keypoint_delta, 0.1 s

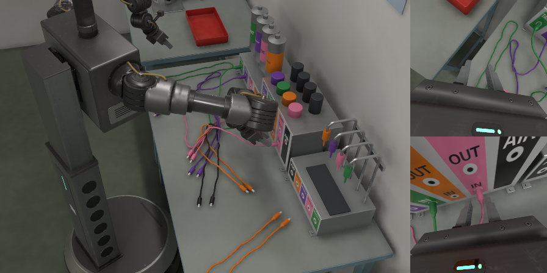R 236 1345 1335, 67 74 11, 16 1 -99, 30. L -182 1261 1880, 45 82 36, 62 0 -78, 34. Base. Camera 1420, 0 70 71, 100 1 0

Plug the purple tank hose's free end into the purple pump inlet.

R483489522509503476492502466 L496501505500500502500500502 B500500500
